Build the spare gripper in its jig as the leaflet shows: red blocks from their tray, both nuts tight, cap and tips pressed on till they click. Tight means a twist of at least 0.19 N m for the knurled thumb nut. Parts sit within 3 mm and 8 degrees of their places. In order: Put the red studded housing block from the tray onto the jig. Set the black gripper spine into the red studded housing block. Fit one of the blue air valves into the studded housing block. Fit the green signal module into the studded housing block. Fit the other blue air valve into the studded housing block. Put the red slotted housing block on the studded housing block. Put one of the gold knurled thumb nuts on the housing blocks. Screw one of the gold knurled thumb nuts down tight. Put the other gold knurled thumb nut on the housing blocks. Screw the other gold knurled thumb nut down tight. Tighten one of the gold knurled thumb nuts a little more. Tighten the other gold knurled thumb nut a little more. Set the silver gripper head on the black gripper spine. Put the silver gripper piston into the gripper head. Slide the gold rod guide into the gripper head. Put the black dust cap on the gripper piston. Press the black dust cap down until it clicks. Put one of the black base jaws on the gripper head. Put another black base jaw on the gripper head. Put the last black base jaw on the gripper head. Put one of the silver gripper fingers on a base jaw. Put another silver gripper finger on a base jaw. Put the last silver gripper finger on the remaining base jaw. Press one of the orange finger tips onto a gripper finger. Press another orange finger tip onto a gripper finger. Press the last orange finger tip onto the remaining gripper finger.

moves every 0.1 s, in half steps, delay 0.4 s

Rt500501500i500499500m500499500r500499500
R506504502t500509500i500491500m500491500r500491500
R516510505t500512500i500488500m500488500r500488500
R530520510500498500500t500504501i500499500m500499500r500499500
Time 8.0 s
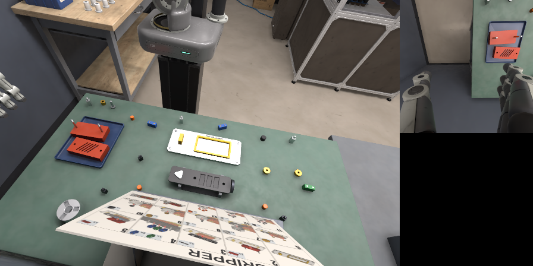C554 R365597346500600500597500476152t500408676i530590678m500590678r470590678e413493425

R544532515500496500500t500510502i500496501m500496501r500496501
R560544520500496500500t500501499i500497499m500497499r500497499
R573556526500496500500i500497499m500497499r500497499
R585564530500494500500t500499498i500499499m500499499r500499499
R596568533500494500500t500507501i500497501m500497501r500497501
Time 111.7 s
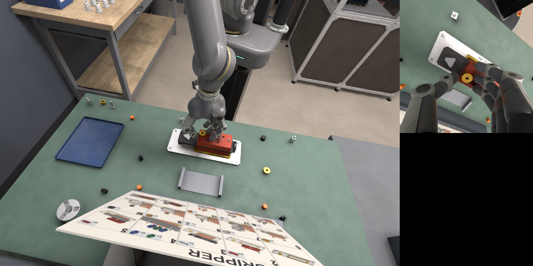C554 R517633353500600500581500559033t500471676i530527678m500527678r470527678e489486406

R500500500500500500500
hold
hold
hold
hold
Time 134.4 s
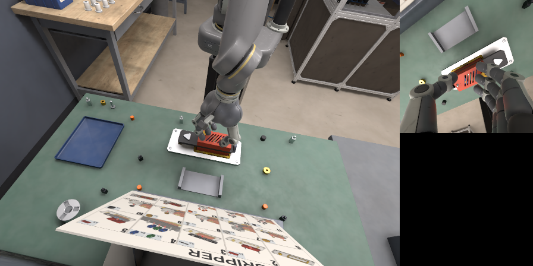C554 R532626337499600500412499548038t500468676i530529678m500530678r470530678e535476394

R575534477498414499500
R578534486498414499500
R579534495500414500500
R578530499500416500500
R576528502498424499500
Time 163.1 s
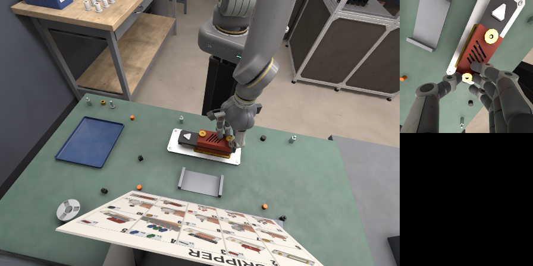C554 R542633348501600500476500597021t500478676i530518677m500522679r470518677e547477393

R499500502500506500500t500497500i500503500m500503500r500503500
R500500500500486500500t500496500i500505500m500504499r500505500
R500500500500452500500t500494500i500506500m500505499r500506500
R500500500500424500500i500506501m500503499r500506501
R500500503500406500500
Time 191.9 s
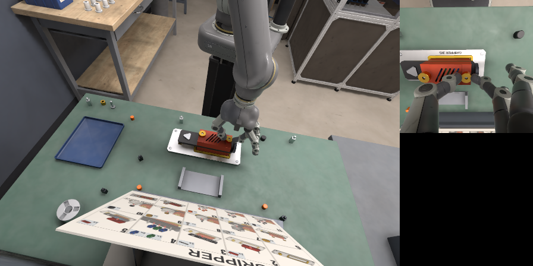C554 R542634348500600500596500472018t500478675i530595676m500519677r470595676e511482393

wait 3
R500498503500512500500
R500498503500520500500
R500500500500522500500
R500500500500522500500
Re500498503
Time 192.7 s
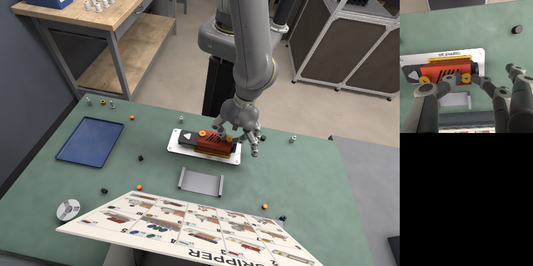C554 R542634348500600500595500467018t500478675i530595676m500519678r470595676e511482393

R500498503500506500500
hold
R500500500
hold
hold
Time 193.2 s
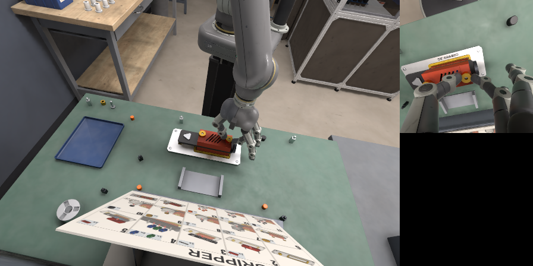C554 R542634348500600500589500454018t500478675i530595676m500519678r470595676e512482393

hold
R500498503499510502500
R500498503499520502500
R500500500500522500500
R498500499498520499500
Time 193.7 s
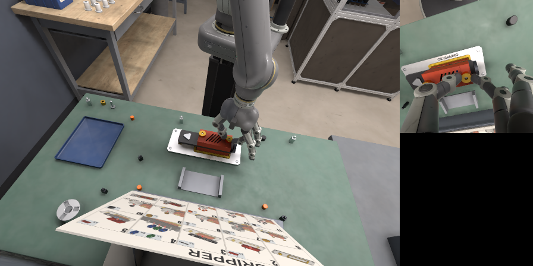C554 R542634348500600500588500453018t500478675i530595676m500519678r470595676e512482393

R497500498498514499500
hold
hold
Rt500521492m500463481
hold
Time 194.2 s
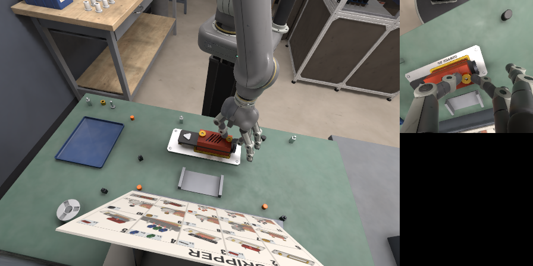C554 R542634349500600500580500440018t500479675i530595676m500520678r470595676e514481393

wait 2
R498498496t500511496m500480492
Rt500500499m500499500
Rt500499500m500501500
R497498498t500497500m500502500
R498490499t500497500m500503499
R498482499500502500500t500495500i500509496m500505499r500509496
R494478501500508500500i500517491r500519490
R492476501500518500500t500497501i500517490r500522486
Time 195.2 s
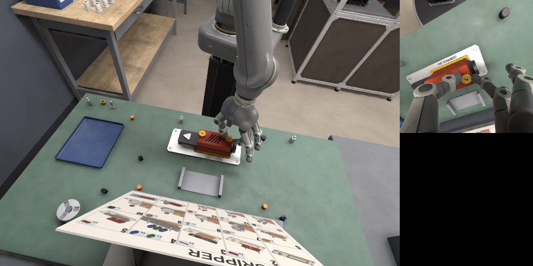C554 R542634349500600500579500439023t500476675i530595676m500522678r470595676e514481394

R486474502500532500500t500498501i500516489r500518487
R482476504500546500500i500515489r500511491
R474484505500560500500r500508494
R468492506501572498500i500507494r500505496
R465500506501582498500e501494508
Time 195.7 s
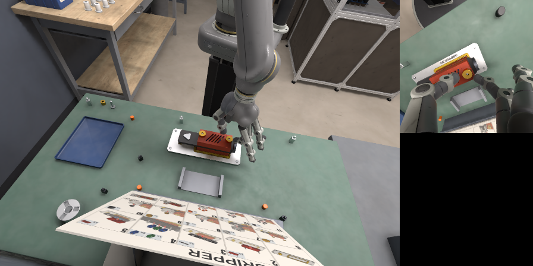C554 R540627349500600499570500428032t500471676i530612666m500527678r470616664e515477399

R462506507500588500500e503496502
R462508507500588500500r500502498
R462508507500588500500
R464508508500588500500r500504496
R465510506500586500500
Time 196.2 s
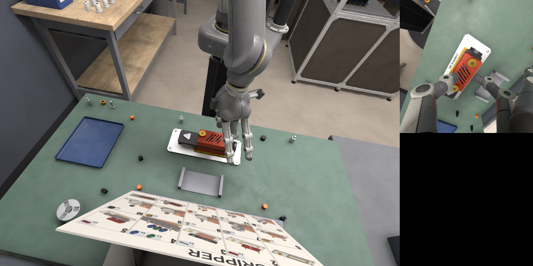C554 R532626350500600500514500401033t500471676i530624658m500527678r470622659e517474403

R468512506500576500500
R472514504499564502500r500504496
R479516504499548502500
R485516504500534500500
R490514503500522500500
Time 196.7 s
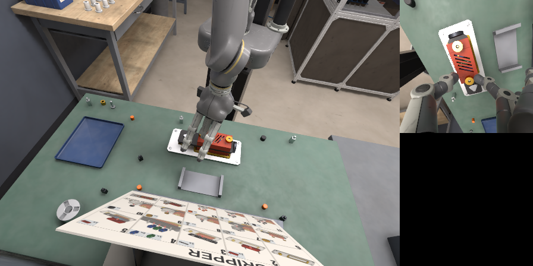C554 R521629352501600500431500428033t500471676i530624657m500527678r470622659e519474402

R494514501500510500500
R500512500
R500508500499500502500
R500502500
R500500500500500500500
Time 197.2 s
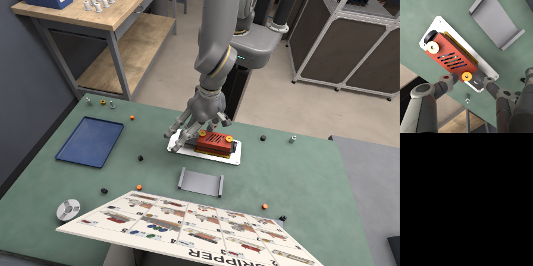C554 R517632353500600500413500452033t500471676i530624657m500527678r470622659e519476398

hold
R500500500
hold
hold
hold
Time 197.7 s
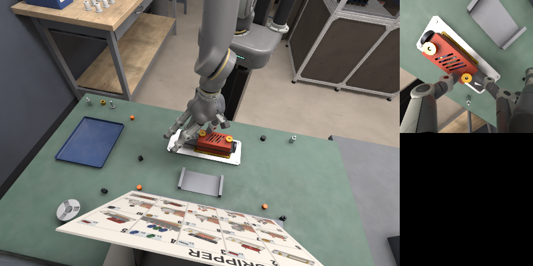C554 R517634353500600500412500452033t500471676i530624657m500527678r470622659e519476397

Rt500504500m500497501r500503497
R499498502t500505500m500496501
Rt500505500
R499500502t500505500m500494500
Rt500505500m500494500
Rt500505500m500494500
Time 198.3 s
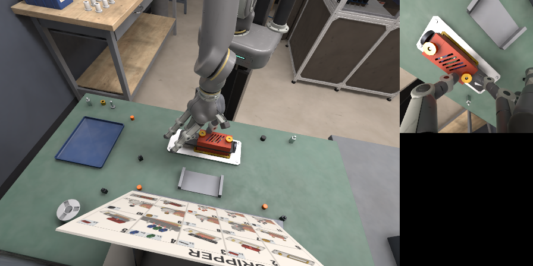C554 R517634353500600500412500452029t500473676i530624657m500525678r470621660e519476398

Rt500508497i500498502m500487495r500502498
Rt500517493i500495505m500473488r500498501
Rt500524489i500493506m500463480r500495504
R500500500500502500500i500492506r500493505
R500500500500514500500t500525489i500492506m500463481r500495504
R500500500500528500500t500524489i500492506r500497502
R500498500500534500500i500492505r500499500
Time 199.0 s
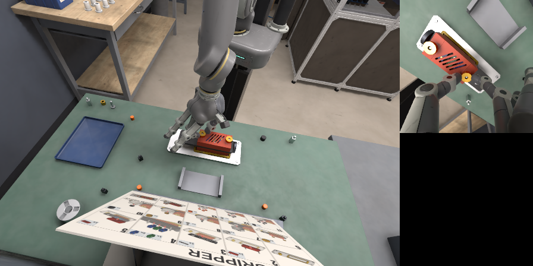C554 R517634353500600500412500452019t500478676i530622659m500520678r470618663e519476398

R500498500500534500500i500492505r500499500
R500500500500534500500i500492505r500496502
R500500500500534500500i500492505r500493504
R500498500500534500500i500492505r500492504
R500498500500534500500
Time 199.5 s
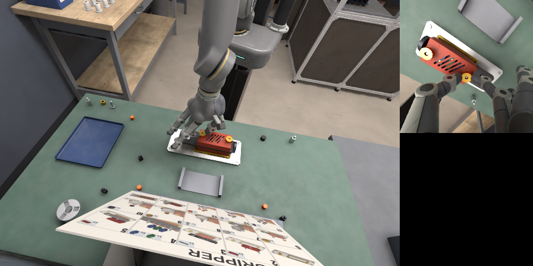C554 R517634353500600500404500471018t500479675i530609669m500520678r470608670e521476397

R500500500500534500500i500497501r500495502
R500500500500534500500i500499500r500495502e506500499
R500498500500534500500
R500498500500534500500i500497501r500497502
R500500500500534500500
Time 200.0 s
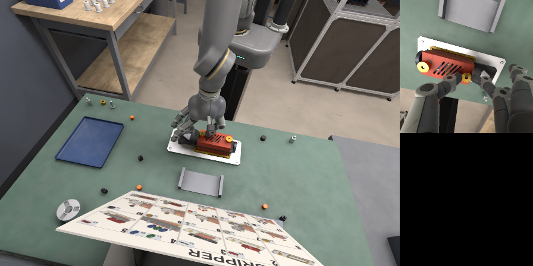C554 R517634353500600500400500504018t500479675i530599675m500520678r470600674e524476396

R500500500500530500500
R499498502500518500500
hold
R500500500500502500500
hold
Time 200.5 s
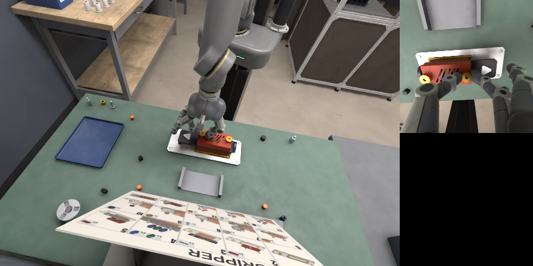C554 R517634353500600500406500535018t500479675i530595676m500520678r470595676e527476396

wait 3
R499498502500512500500
R499498502500524500500
R500500500500528500500
R500500500500526500500
R499498502500526500500
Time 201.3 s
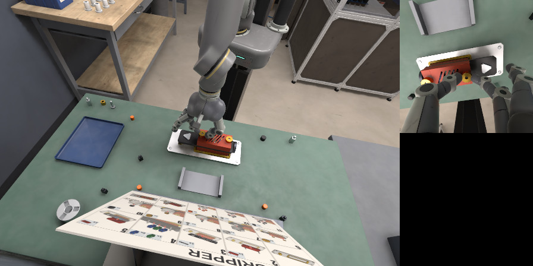C554 R517634353500600500409500541018t500479675i530595676m500520678r470595677e527476396

R499498502500526500500
R499500502500516500500
hold
hold
hold
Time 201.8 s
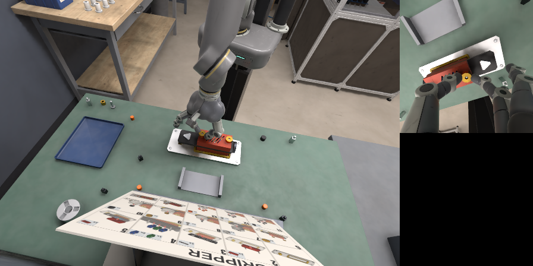C554 R517634353500600499423501563018t500479675i530595676m500520678r470595677e529476395

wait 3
R500500500500510500500
R500500500500520500500
R499500502500522500500
R499500502502520501500
R499500502502514501500
hold
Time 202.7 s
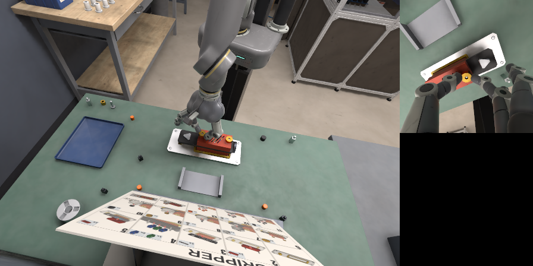C554 R517634353500600499427501568018t500479675i530595676m500520678r470595677e530476395

hold
hold
hold
hold
hold
